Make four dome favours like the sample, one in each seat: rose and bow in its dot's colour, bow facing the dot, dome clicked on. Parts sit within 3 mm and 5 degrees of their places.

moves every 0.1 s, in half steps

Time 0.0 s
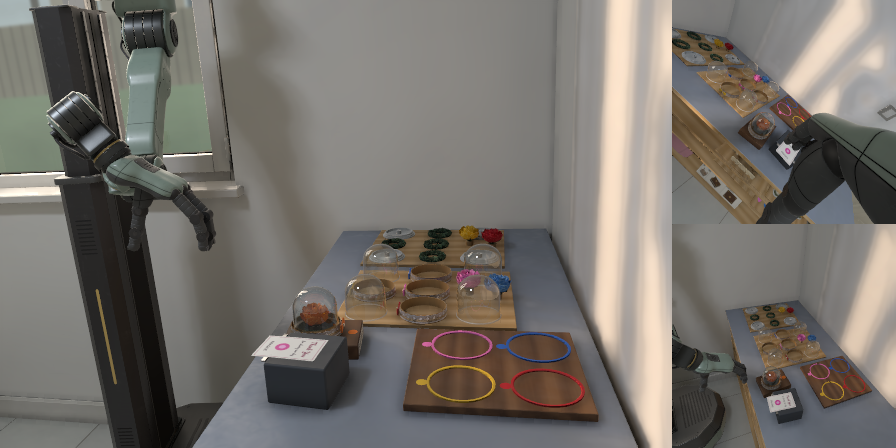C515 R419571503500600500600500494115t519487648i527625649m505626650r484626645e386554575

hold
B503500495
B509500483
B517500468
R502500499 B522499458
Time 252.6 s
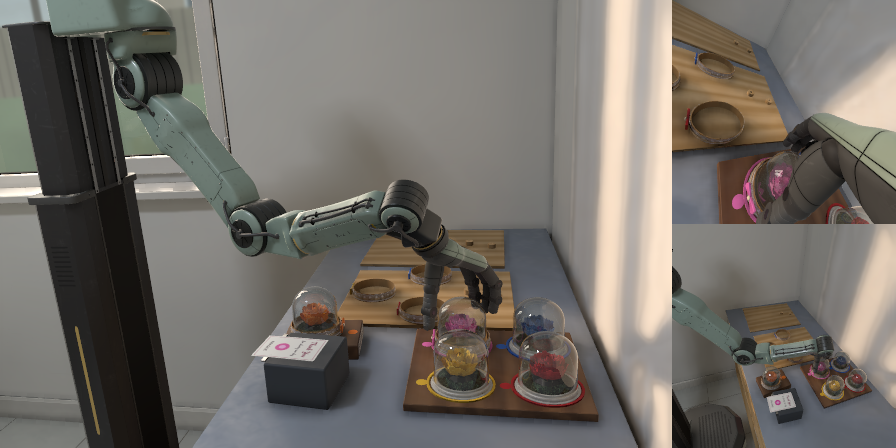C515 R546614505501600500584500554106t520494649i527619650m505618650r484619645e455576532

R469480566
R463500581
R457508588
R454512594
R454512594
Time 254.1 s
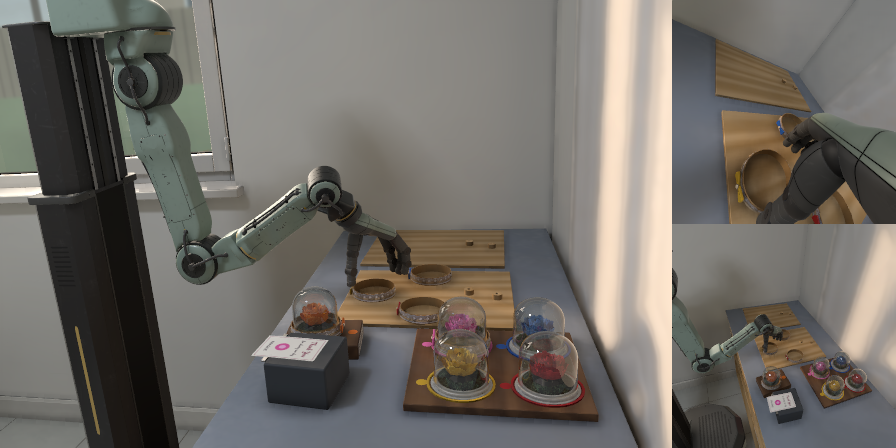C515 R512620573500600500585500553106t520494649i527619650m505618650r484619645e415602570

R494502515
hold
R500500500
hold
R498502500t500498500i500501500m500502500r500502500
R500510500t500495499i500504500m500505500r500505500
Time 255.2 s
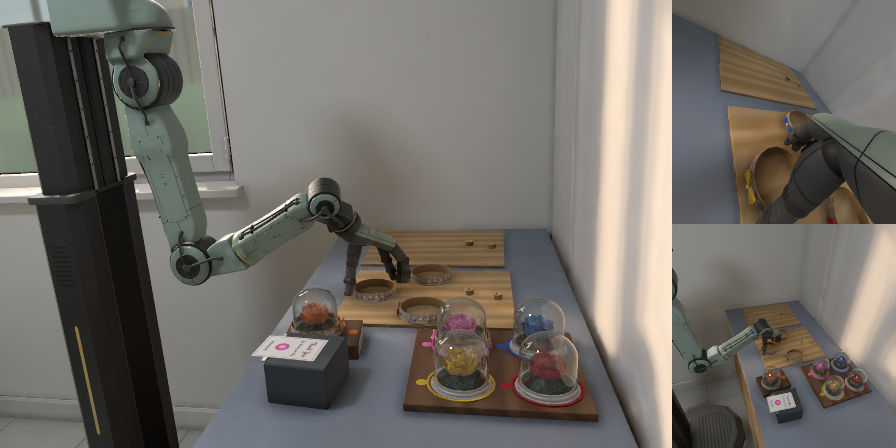C515 R511627575500600500585500553115t519488648i528623650m505624650r484624645e411603571

R500512500
hold
hold
hold
Rt500506501i500497500m500497500r500496500
Rt500507501i500493500m500493500r500495500
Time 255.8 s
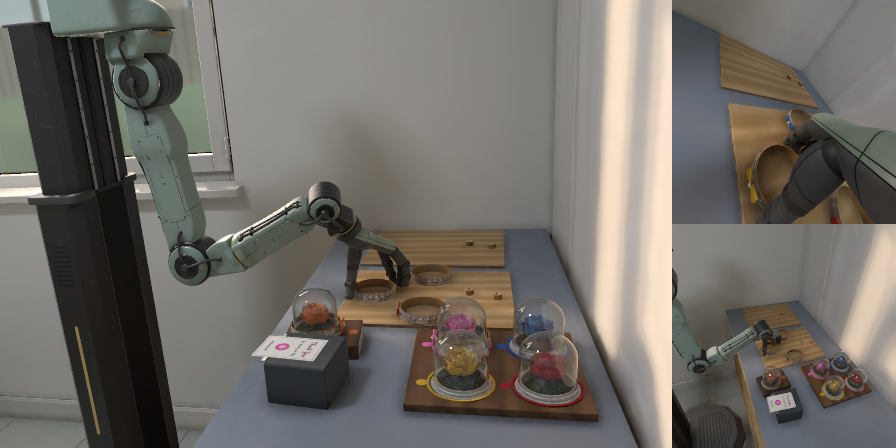C515 R511628575500600500585500553110t520492649i527620650m505622650r484622645e410603571

Rt500506500i500496500m500495500r500495500
Rt500504500i500496500m500495500r500495500
Rt500503500i500496500m500495500r500494500
Rt500501500i500498500m500499500r500496500
Rm500499500r500499500
Rt500501500i500499500r500498500
Rr500499500
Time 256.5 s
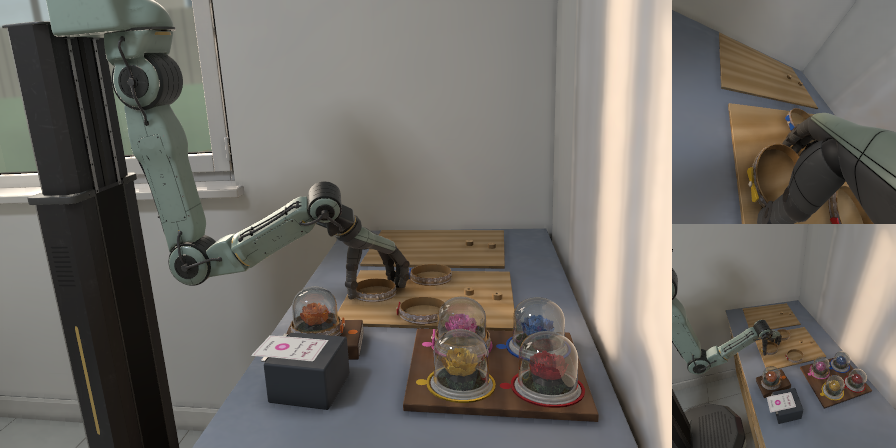C515 R511628575500600500585500553099t520498649i527615650m505615650r484614645e410603571

Ri500499500r500495500
R500490500m500499500
R500476500t500502500
R501460494
R503444486i500499500
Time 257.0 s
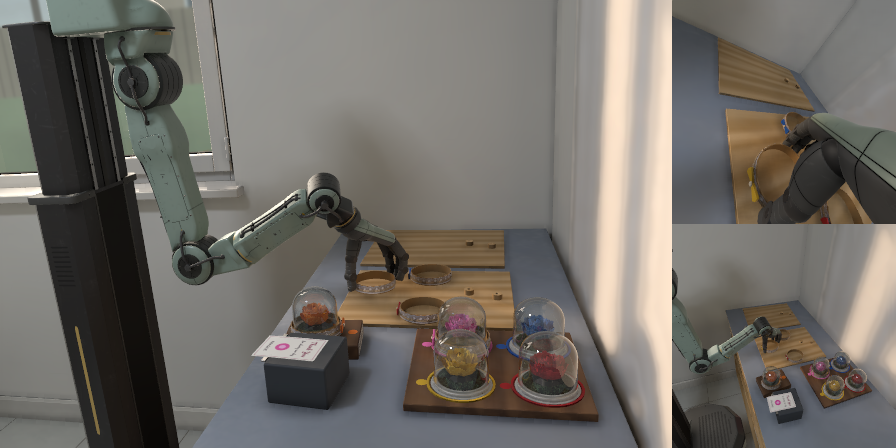C515 R511623575500600500585500553097t520498649i527614650m505615650r484609645e412603570

R507438473m500499500r500499500
R511446455500500502500i500498500
R519458435
R525468418m500499500
R526474404i500499500
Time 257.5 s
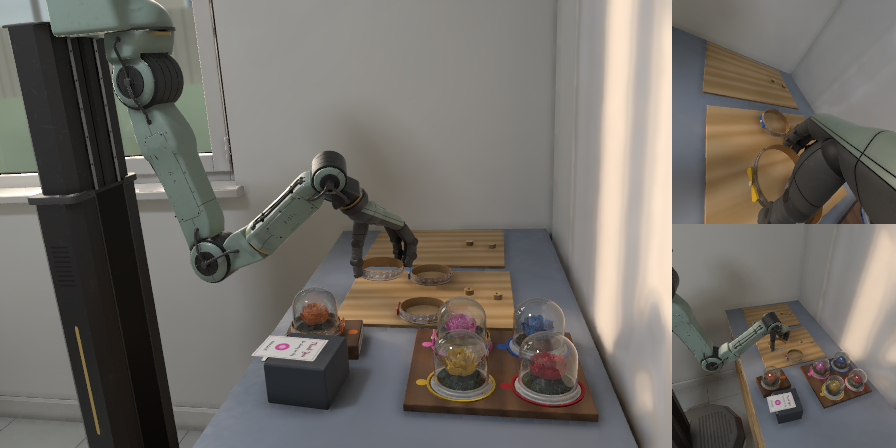C515 R516609557500600500585500553096t520498649i527613650m505614650r484609645e425600564

R527478400
R527480400
R527480400
R527480400
R528480398
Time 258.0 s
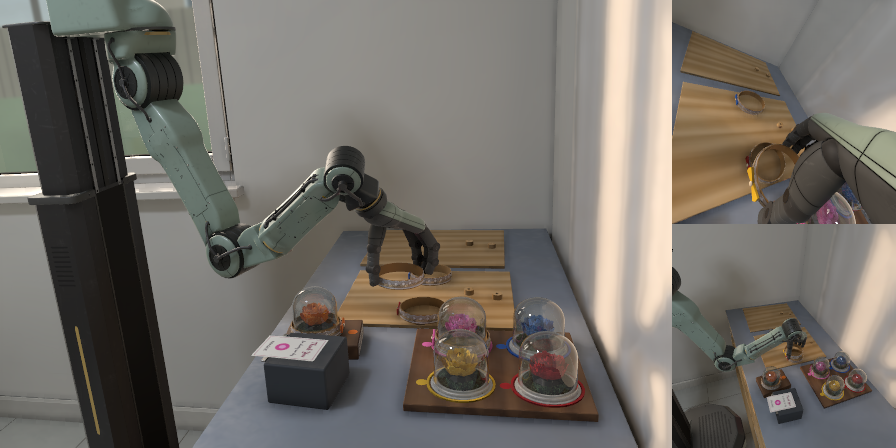C515 R524603529500600501584500554096t520498649i527613650m505614650r484609645e438592549

R527480400498498500500
R527480400
R527478400
R527478400
R527478400
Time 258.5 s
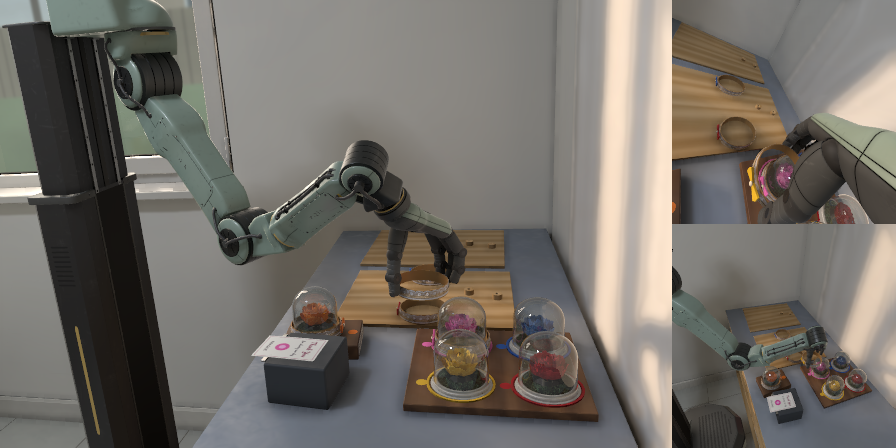C515 R531598501500600501584500554096t520498649i527613650m505614650r484609645e449580531

R527480400
R527480400
R526482405
R526488414
R521504427
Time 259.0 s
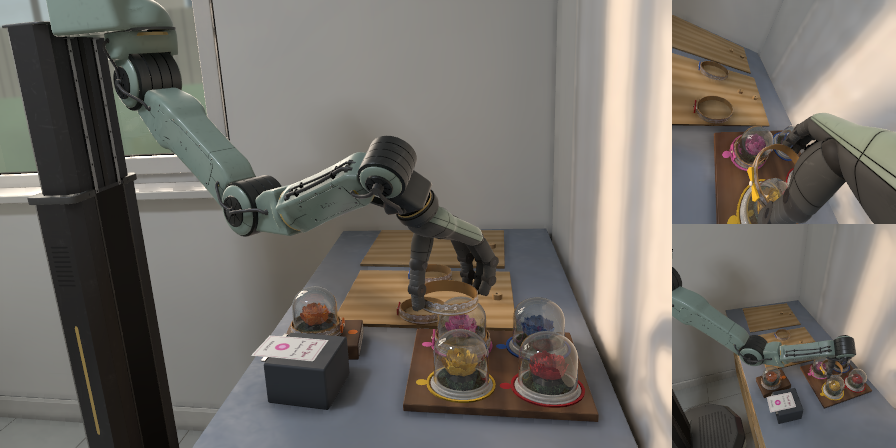C515 R538594475499600501584500554096t520499649i527613650m505614650r484609645e457560514

R516524444498498500500
R512544462
R507550479
R504546493
R502532500
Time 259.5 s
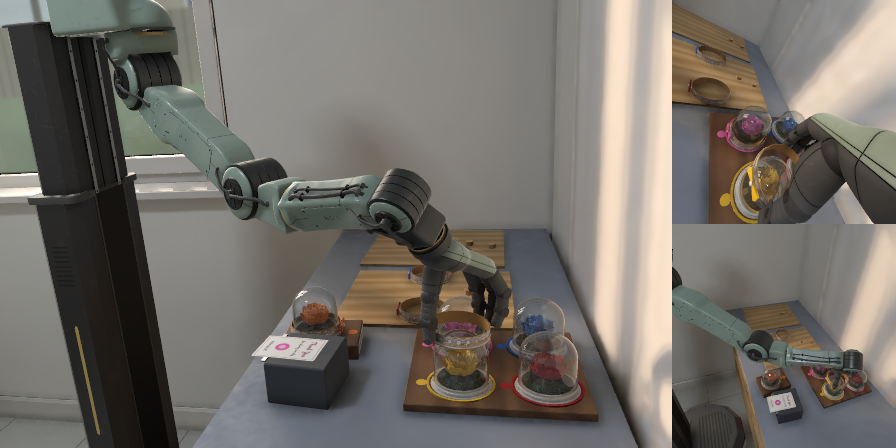C515 R540605467499600501583500555096t520499649i527613650m505614650r484609645e459551508

R500516502
hold
hold
R504510501
R506522501
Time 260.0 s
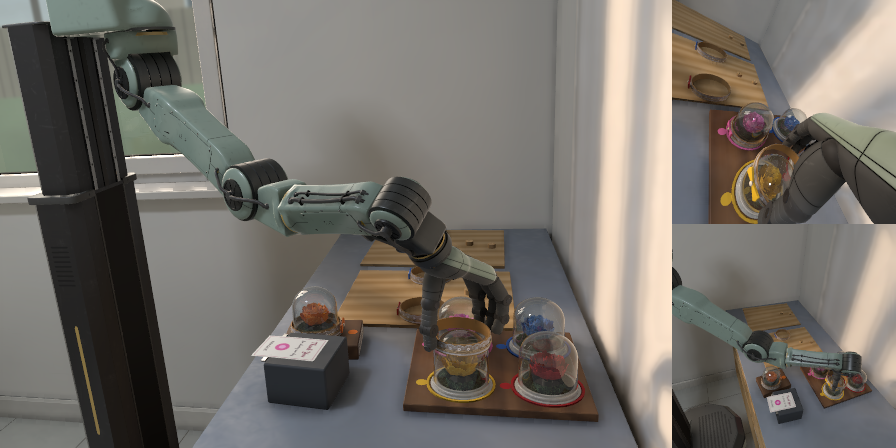C515 R541608467500600500583500555096t520499649i527613650m505614650r484609645e459552508

R504532501m500499500r500499500
R502538500
R500540500
R500538500
R500536500
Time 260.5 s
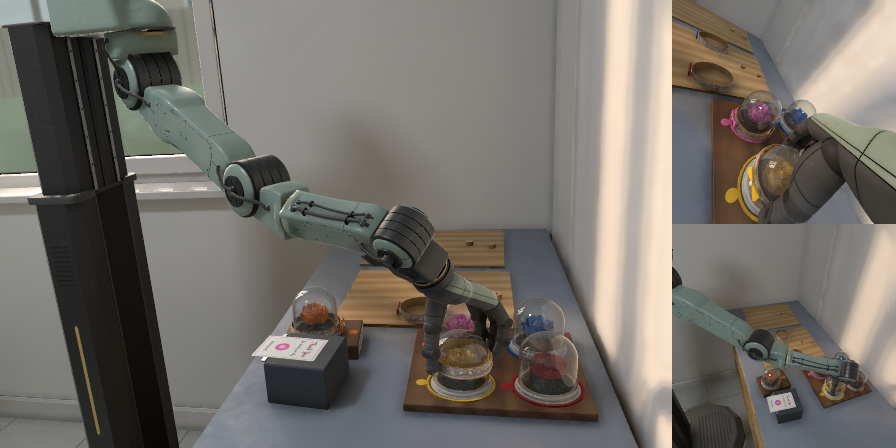C515 R541618467499600500583500555096t520499649i527613650m505613650r484608645e460550508

R500532500
R500524500
R500518500
R500516500
R500514500
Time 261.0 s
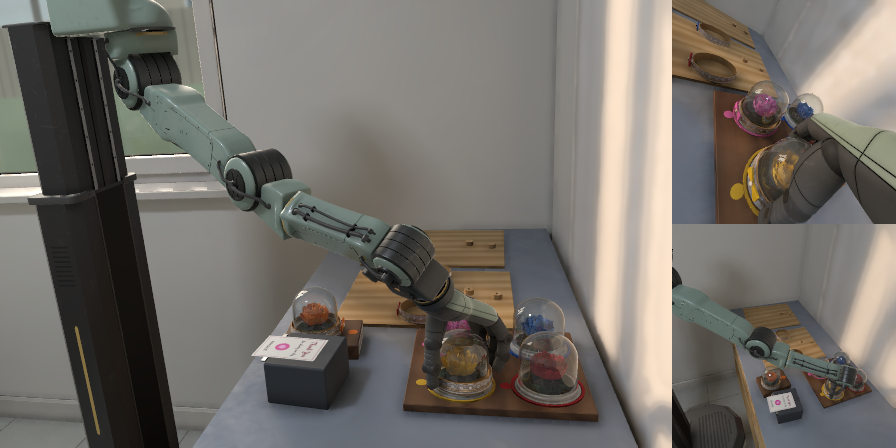C515 R541624467500600500584500555096t520499649i527613650m505613650r484608645e461547507

R500508500
hold
hold
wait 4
Rt500499500i500501500
Rm500501500r500501500
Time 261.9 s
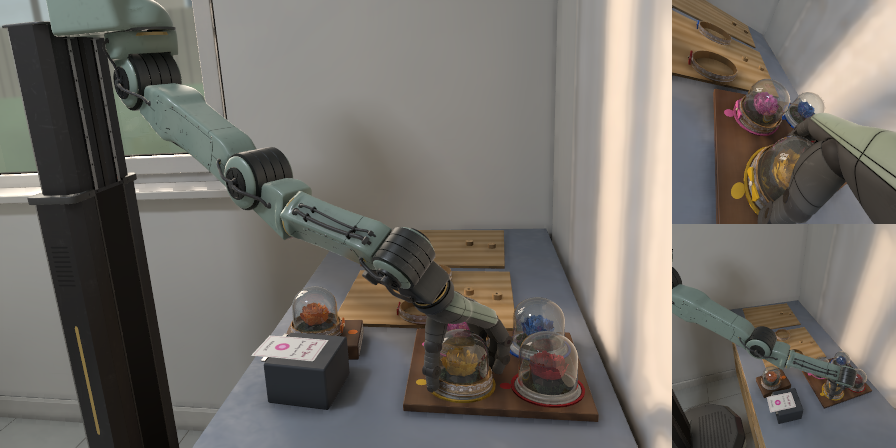C515 R541625467500600500583500555096t520498649i527613650m505613650r484608645e461546507

Rt500499500i500501500
Rt500499500i500502500m500502500r500502500
Rt500498500i500503500m500503500r500503500
Rt500496500i500505500m500504500r500506500
Ri500503500r500508500
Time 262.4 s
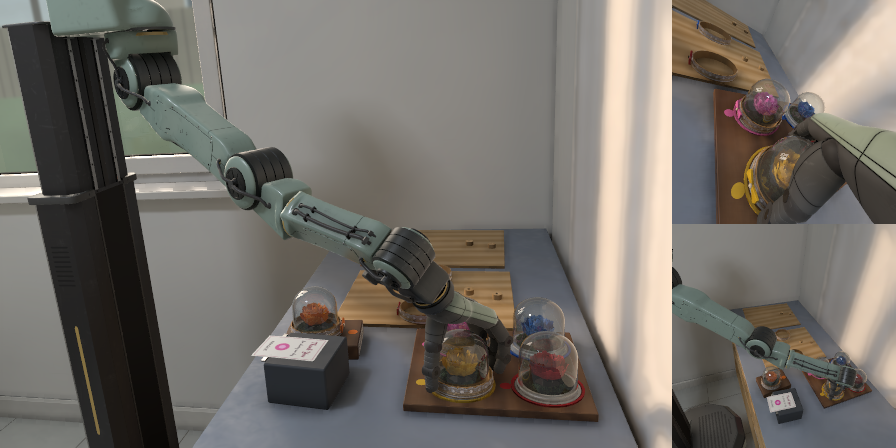C515 R541625467500600500583500555101t520496649i527617650m505616650r484611645e461546507

Rr500508500
hold
R500488500r500502500
R500474500
R500456500
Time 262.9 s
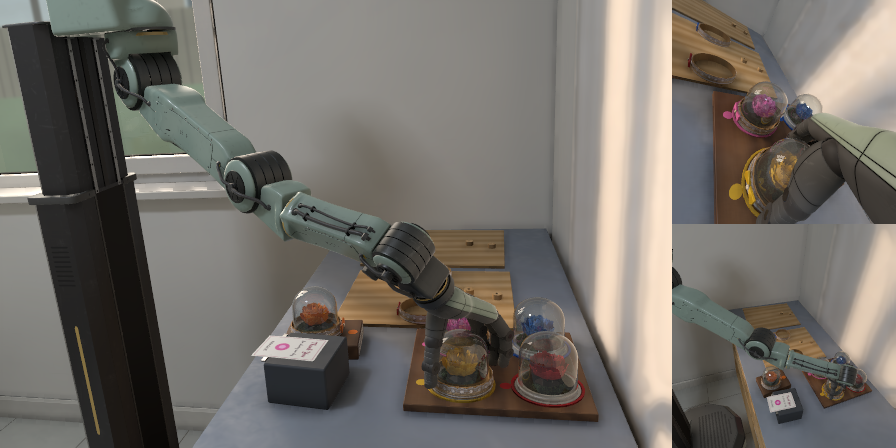C515 R541622467500600500583500555106t520493648i527619650m505618650r484619645e461548507

R500440502
R499430504
R500432508
R500438523
R503444538
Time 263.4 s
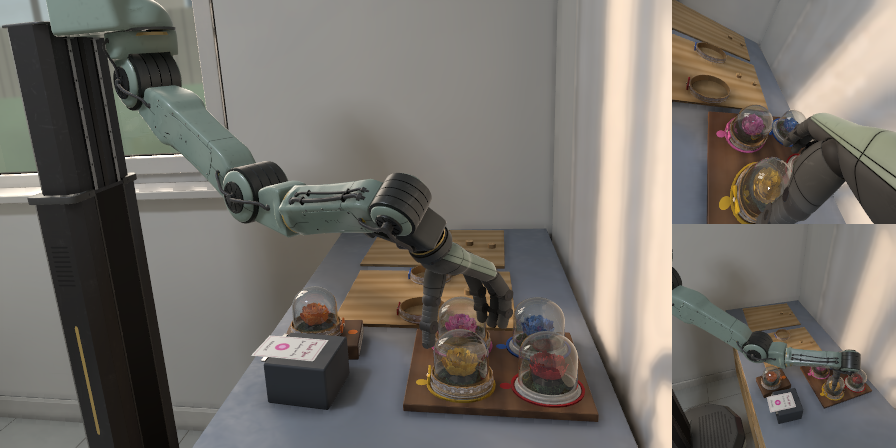C515 R541604469500600500584500555106t520493648i527619650m505618650r484619645e459554510

R503464546500508500500
R503484546502522500500
R502502556502530500500
R506508567500530500500
R505514580500530500500
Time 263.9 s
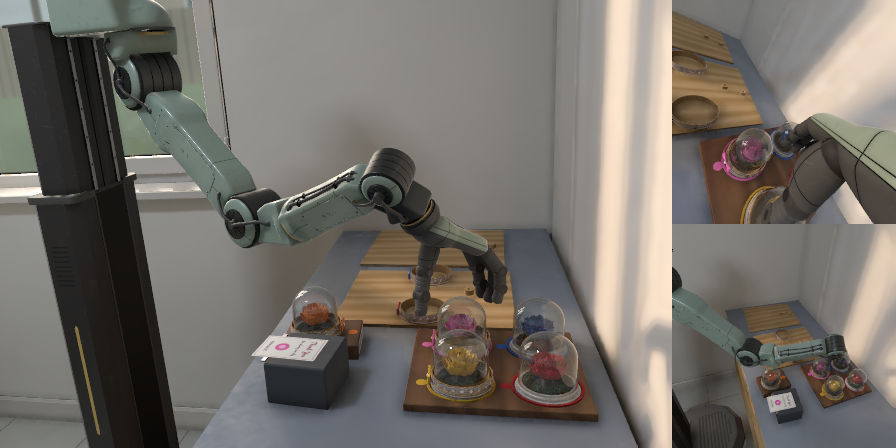C515 R542600484500600499593500537106t520493648i527619650m505618650r484619645e455570523

R506518592502532500500
R505520602502534500500
R507518603500534500500
R507520603500534500500
R505520602500534500500
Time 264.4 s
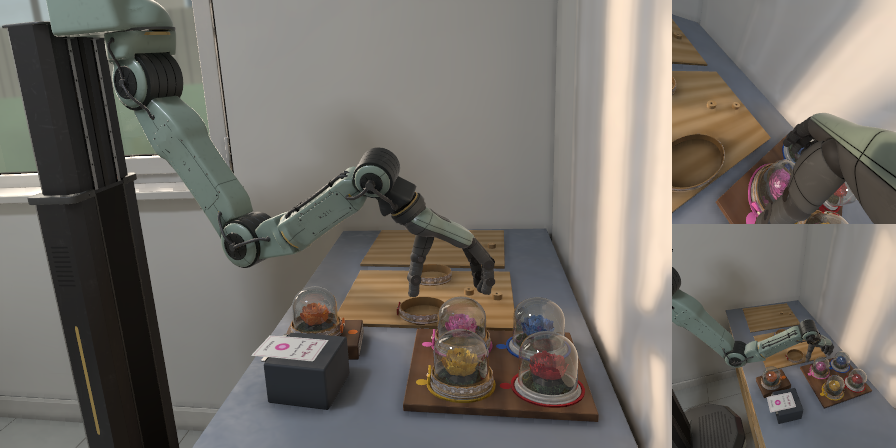C515 R544605511500600500600500505106t520493648i527619650m505618650r484619645e448586544

R505520602500534500500
R507518603502536500500
R507518603502536500500
R507518603500534500500
R505520602500534500500
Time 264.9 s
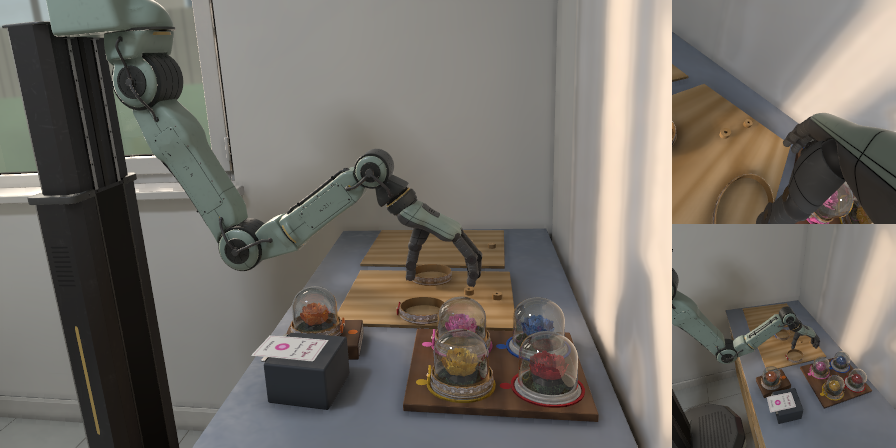C515 R546610540500600500596500471106t520493648i527619650m505618650r484619645e442593563

R505520602500534500500
R507518603500534500500
R507518603502534500500
R507518603502534500500
R505520602500534500500
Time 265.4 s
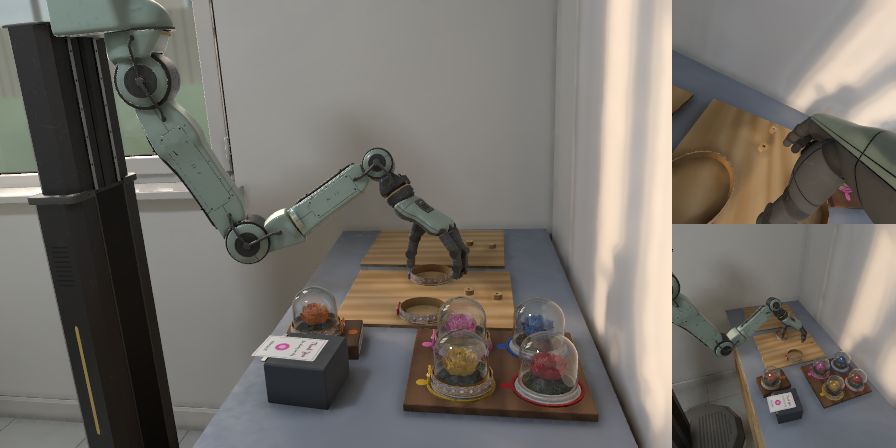C515 R547615569500600500581500441106t520493648i527619650m505618650r484619645e442594577

R506518600500534500500
R508516593500532500500
R505514580502526500500
R504510557502518500500
R502504533502512500500
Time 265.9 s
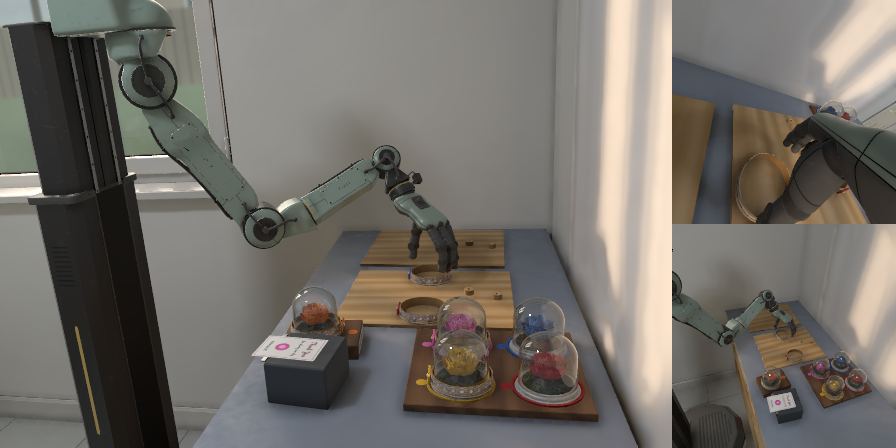C515 R549619591500600500563500422106t520493648i527619650m505618650r484619645e448589589

R500502515
hold
hold
R500508498m500501500
R500518498t500497500i500504500m500505500r500504500
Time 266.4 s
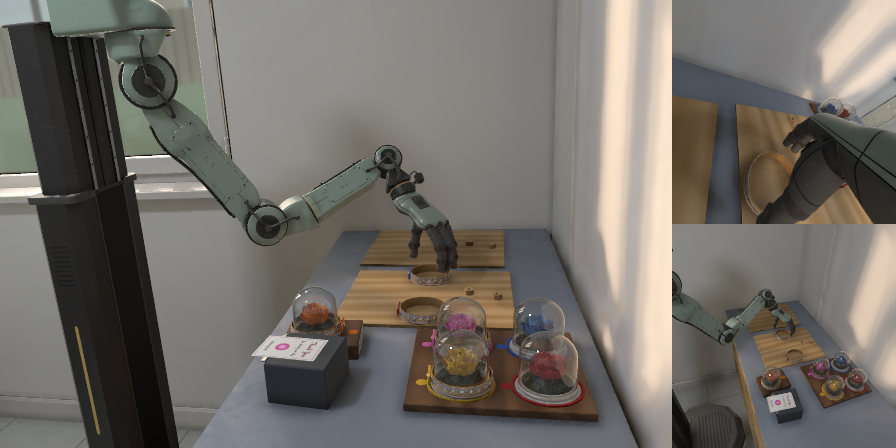C515 R549620594500600500560500420106t520493648i527619650m505618650r484619645e449589590

R500526500t500496499i500503500m500506500r500505500
R500530500i500503500m500504500
R498526500t500498500
R498520500
R500512500
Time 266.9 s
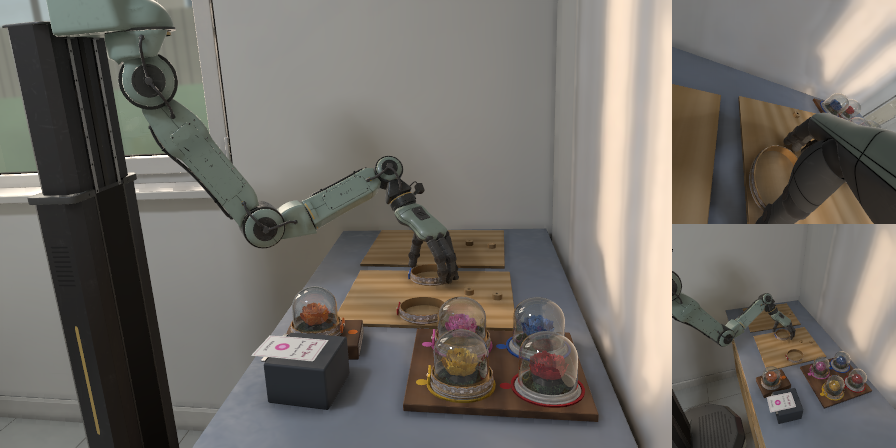C515 R549627593500600500560500420115t519489648i528624650m505624650r484624645e447590589

hold
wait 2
Rt500506501i500497500m500497500r500496500
Rt500508501i500493500m500493500r500493500
Ri500496500m500495500r500495500
Rt500504500i500496500m500495500r500495500
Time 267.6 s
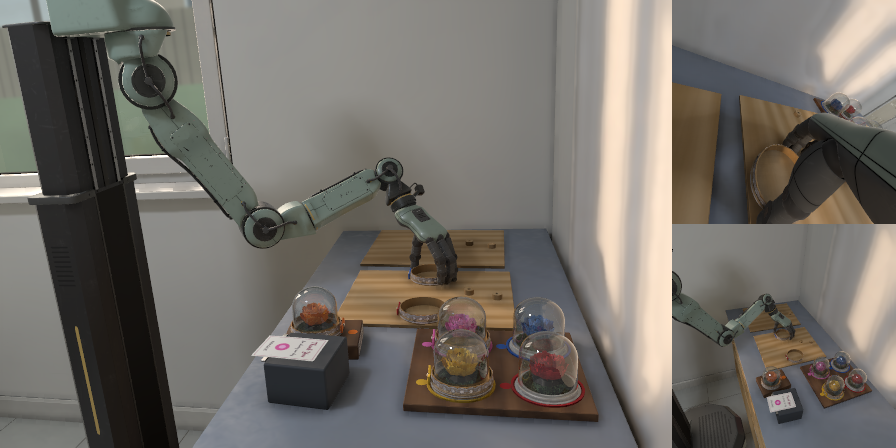C515 R549628593500600500560500420103t520496649i527617650m505618650r484618645e447590589

Rt500501500i500498500m499500500r500496500
Rm500499500
Rm500499500
Rm501500500
Rt500501500
Ri500499500
hold
Rm499500500
R500492500m499499500r500496500
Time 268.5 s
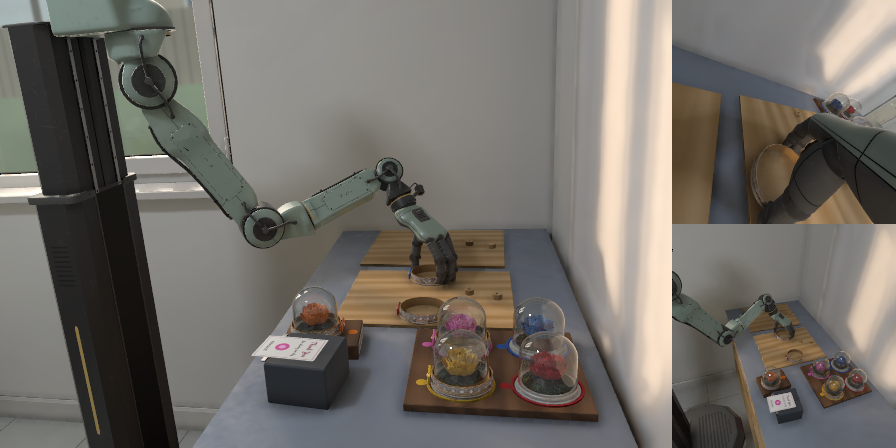C515 R549628593500600500560500420099t520497649i527615650m506617650r484614645e447590589

R500478498
R503466486
R510458468
R518458445
R525468426
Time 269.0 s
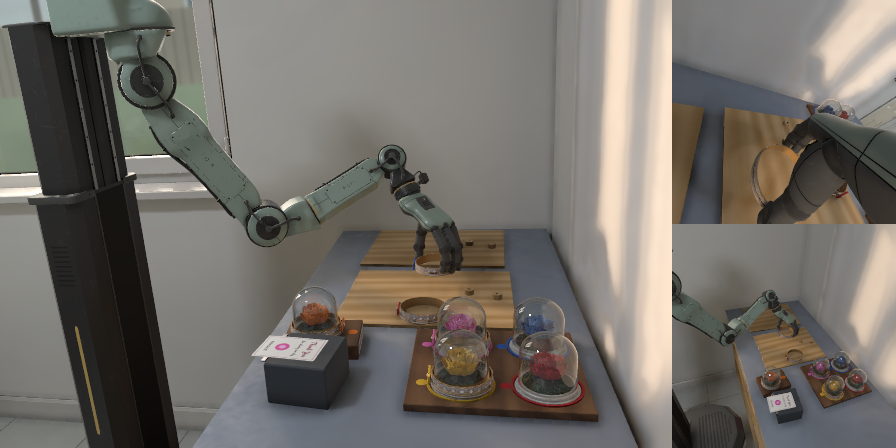C515 R552618584500600501560500420099t520497649i527615650m505616650r484611645e450588587

R531474411
R532474405
R530474406
R532474407498500500500
R532476407
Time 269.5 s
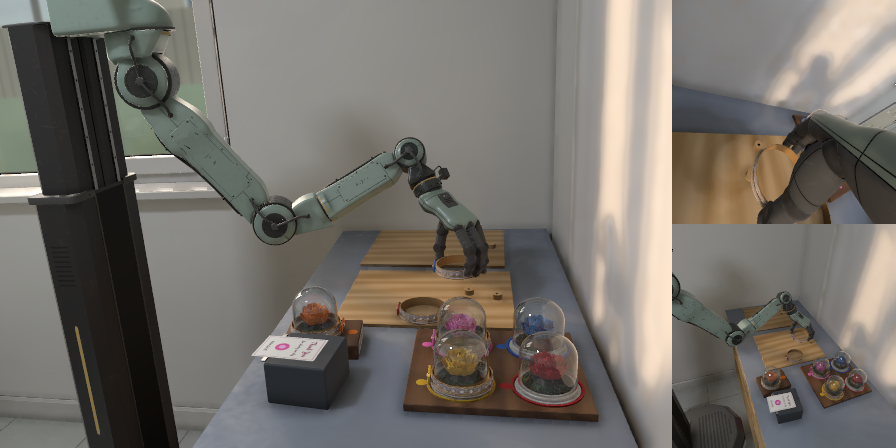C515 R561611559500600500560501420099t520497649i527615650m505616650r484611645e458585577

R530474405
R530474405
R530474406
R532474407498498500500
R532476407
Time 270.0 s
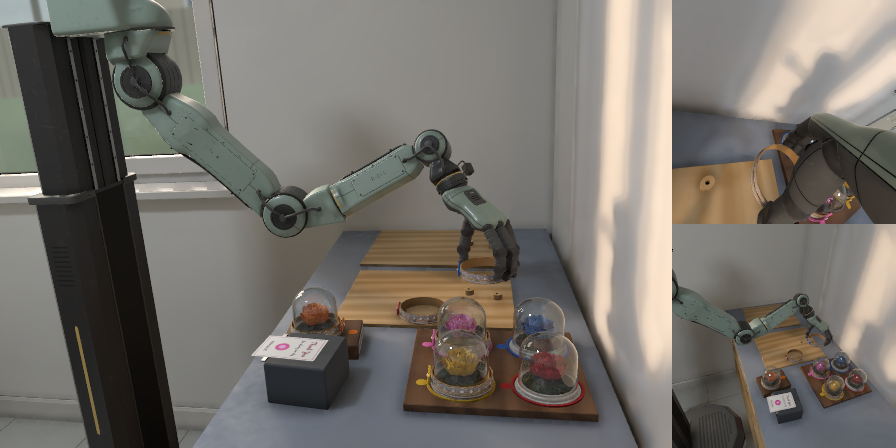C515 R569604532499600500561501421099t520497649i527615650m505616650r484611645e467577565

R532474407
R530474406500500498500
R530474406
R532474407
R530478413
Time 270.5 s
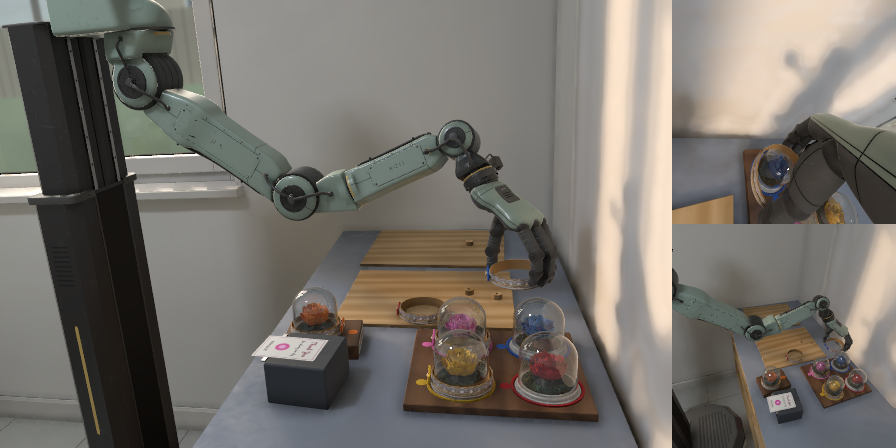C515 R578597506499600501561501421099t520497649i527615650m505616650r484611645e476564552

R525488424
R520508439
R515532458
R510542476
R504540493
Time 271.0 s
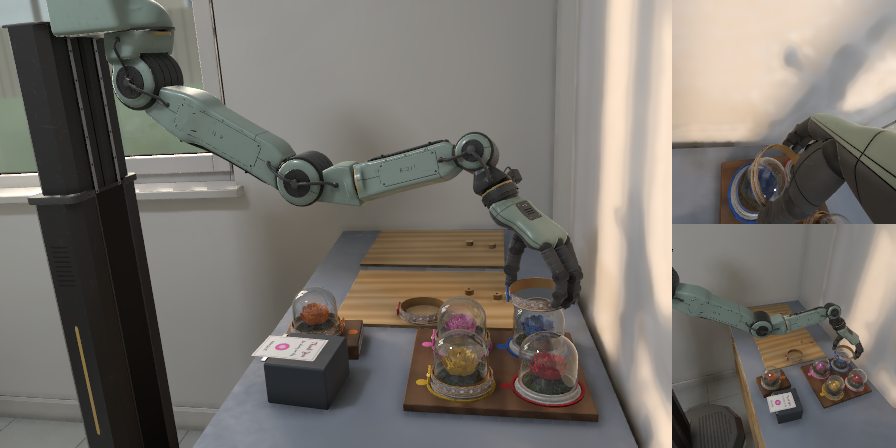C515 R582603493499600501561501421099t520497649i527615650m505616650r484611645e480555543

R502528500
R500514502
R500502502
hold
hold
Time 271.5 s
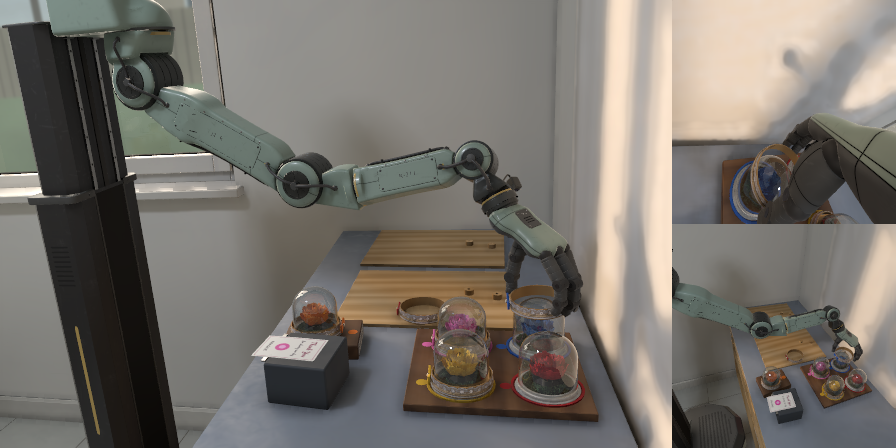C515 R582605493500600500561500421099t520497649i527615650m505616650r484611645e480556544

R499512504500498500500
R500522506
R501532504
R500538502
R500542502
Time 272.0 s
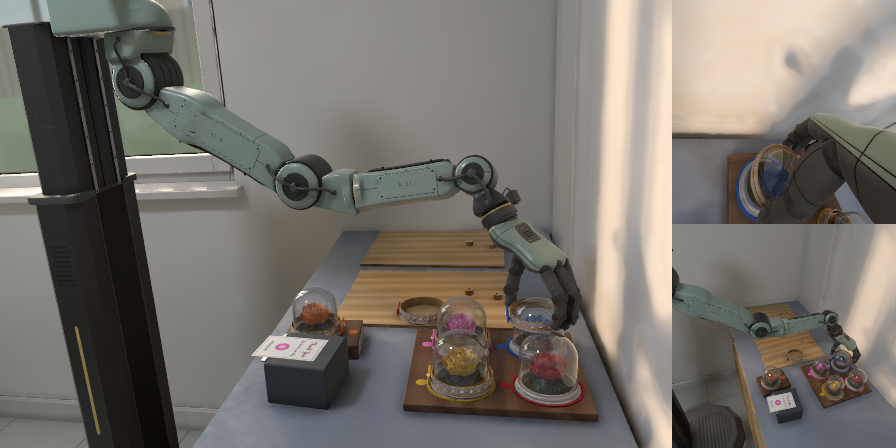C515 R582613494500600500562500421099t520497649i527615650m505616650r484611645e479557544

R500540500
R500536500
R500532500
R500524500
R500518500
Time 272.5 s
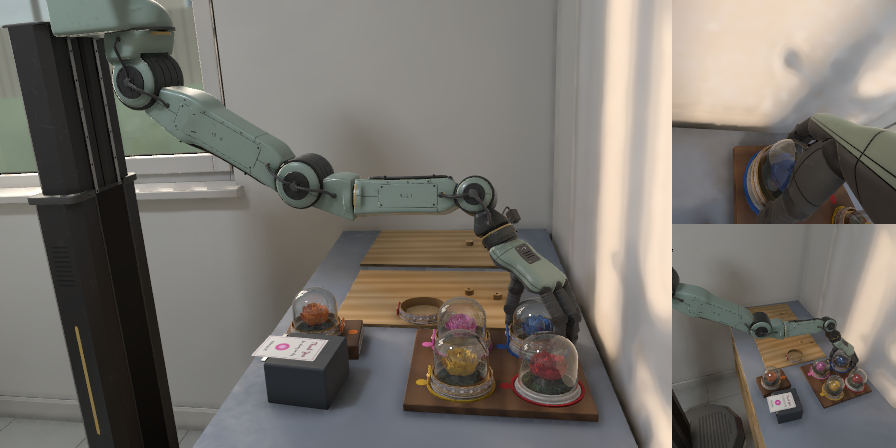C515 R582622494500600500562500422099t520497649i527615650m505616650r484611645e479556544

R498516500
R500516500
hold
R500502500
hold
hold
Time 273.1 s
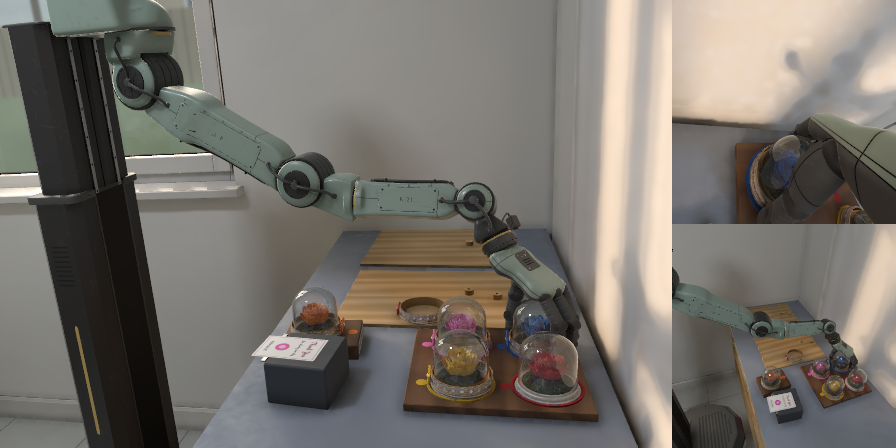C515 R582625494500600500562500421099t520497649i527615650m505616650r484611645e480556544

hold
Rt500499500i500501500m500501500r500504500
Rt500497500i500503500m500502500r500507500
Rt500497500i500504500r500508500
Rm500502500
Rt500499500
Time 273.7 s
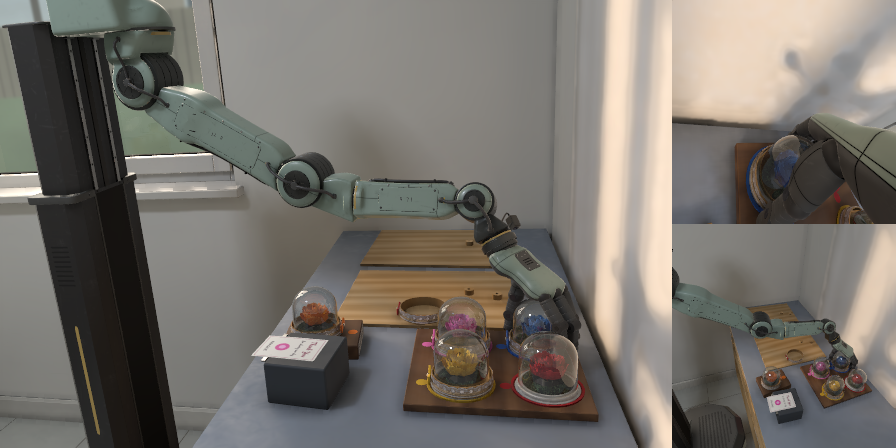C515 R582625494500600500562500421105t520494649i527619650m505618650r484619645e480556544

R500492500
R500478500
R500460500
R500442500
R497432503
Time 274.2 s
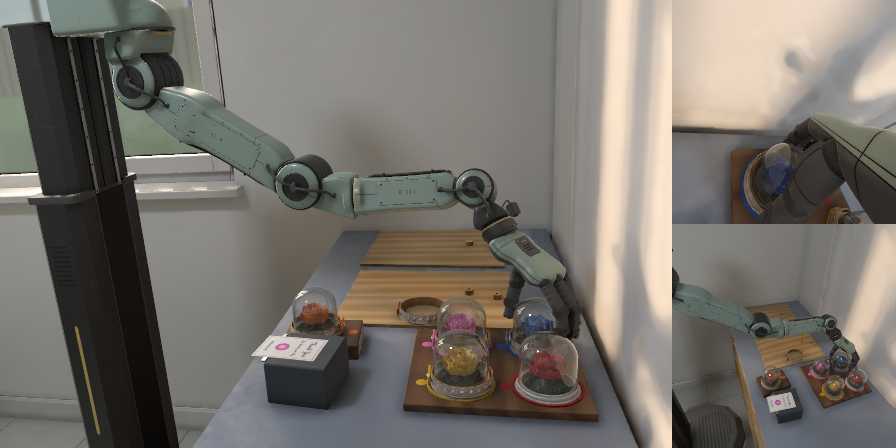C515 R582616494500600500562500421106t520494649i527619650m505619650r484619645e479557544

R494430507
R486434515
R475442527
R461462542500498500500
R449482553
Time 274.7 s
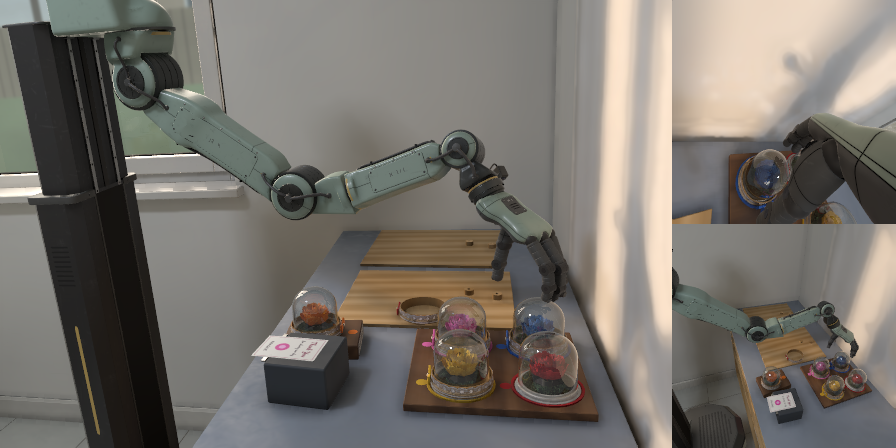C515 R577600500501600500562499422106t520494649i527619650m505619650r484619645e475564547

R441496561501496502500
R435504570
R431510576501496502500
R427512576
R427512576500498502500
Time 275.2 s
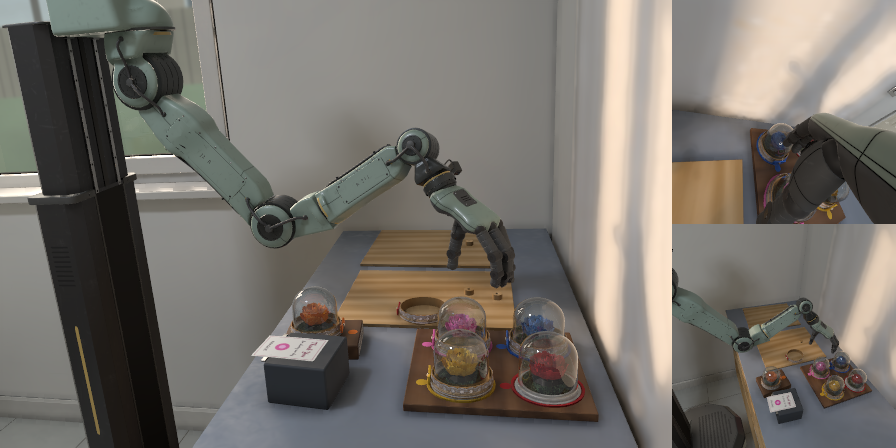C515 R561600517501600500565499424106t520494649i527619650m505619650r484619645e460582558

R430512575500498502500
R430512575501496502500
R435512570
R444510560501498502500
R458506543
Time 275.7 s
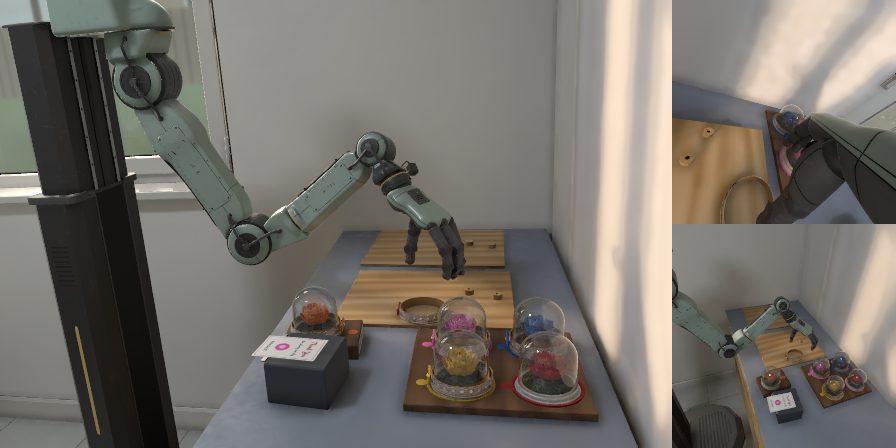C515 R540603538501600499566499425106t520494649i527619650m505619650r484619645e444593567

R475506527
R491504512
R497502503
hold
hold
R500502500
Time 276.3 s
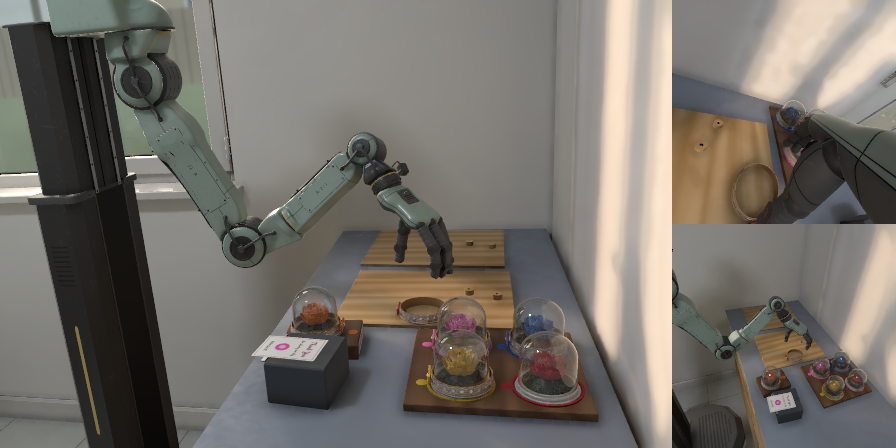C515 R537603542500600500567500425106t520494649i527619650m505619650r484619645e442594569

R500512500e502512499
R500530500e502530499
R500544500e500542500
R500550498e498544500
R500550500e496544499
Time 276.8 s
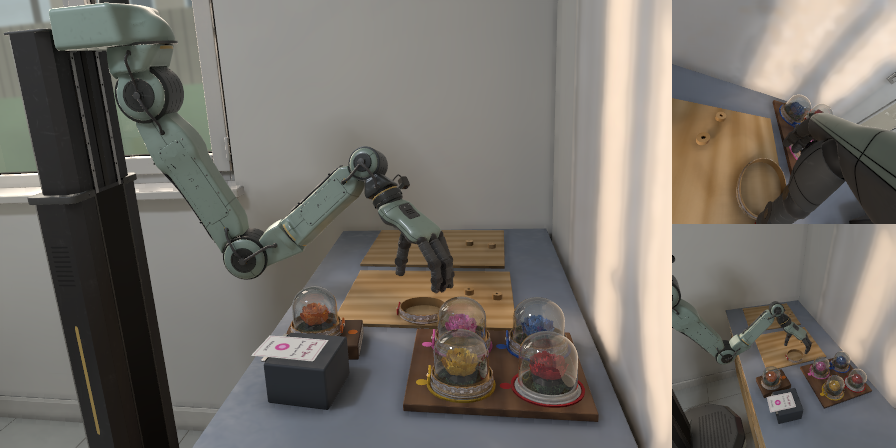C515 R537611542500600500567500425106t520494649i527619650m505619650r484619645e441602569

R500544500e498542500
R500532500e504538499
R500514500e506524500
R500502500
hold
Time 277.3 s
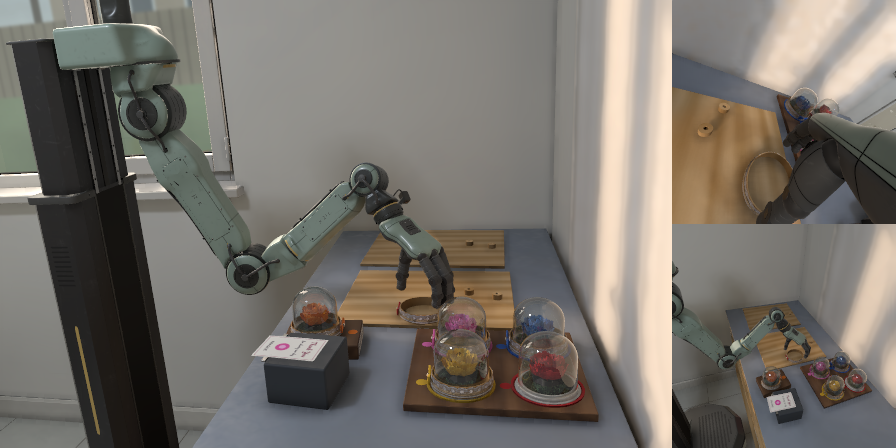C515 R537620542500600500567500425106t520494649i527619650m505619650r484619645e442610569

hold
R500502500
Rt500498500i500501500m500501500r500501500
R500508500t500495499i500504500m500505500r500505500
R500516502i500504500
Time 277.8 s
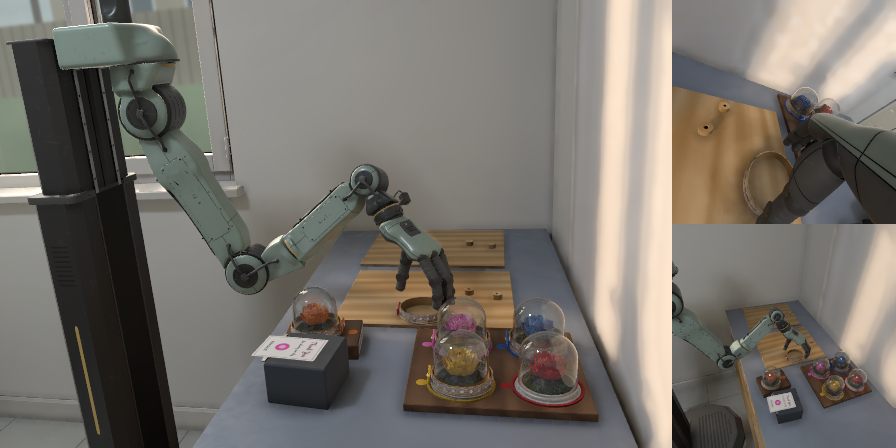C515 R537621542500600500567500425113t519490648i528623650m505622650r484622645e442610569

R501526502
R502532500
R500530500
R500522500
R500514500
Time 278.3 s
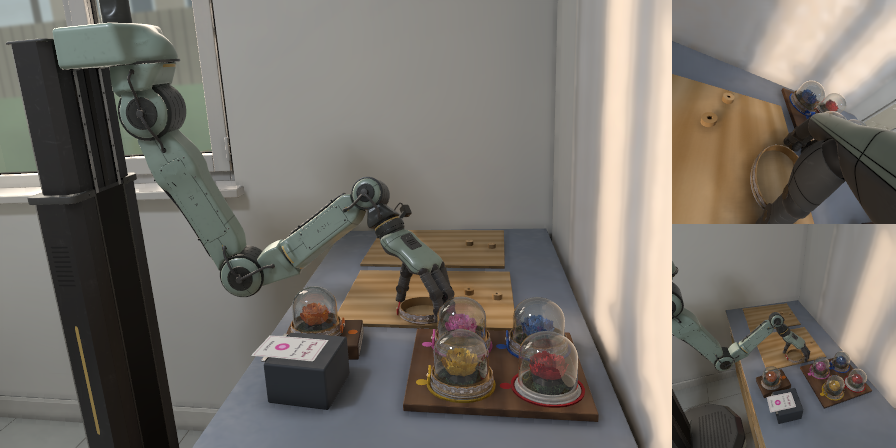C515 R537628542500600500567500425115t519489648i528623650m505624650r484624645e438612569

hold
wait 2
Rt500506501i500498500m500497500r500497500
Rt500508501i500494500m500494500r500494500
Ri500496500m500495500r500495500
Rt500504500i500496500m500495500r500495500
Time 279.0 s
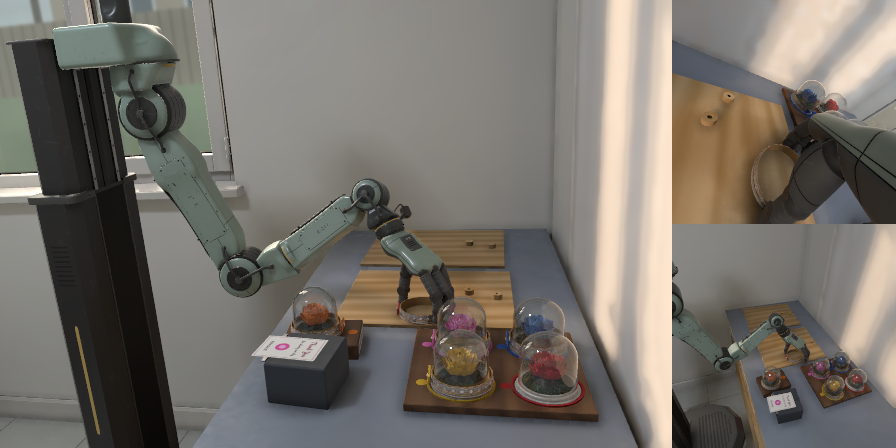C515 R537628542500600500567500425103t520496649i527618650m505619650r484619645e438612569

Rt500503500i500495500m500495500r500495500
Rt500501500i500499500m501500500
Rt500501500i499500500m501500500r500495500
Rt500502500r500496500
Ri500499500m500499500r500501500
Rr500499500
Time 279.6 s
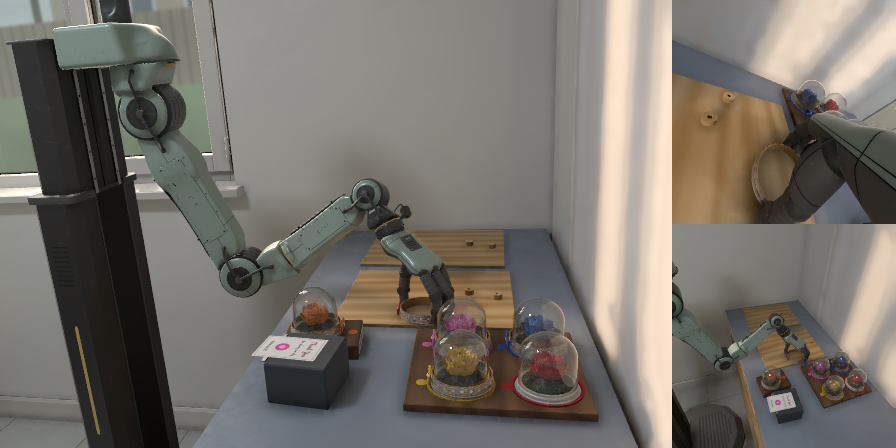C515 R537628542500600500567500425098t520499649i527616650m506616650r484613645e438612569

R498494500
R500480500i500499500r500497500
R500462500
R500442500
R500430500i500499500m500499500
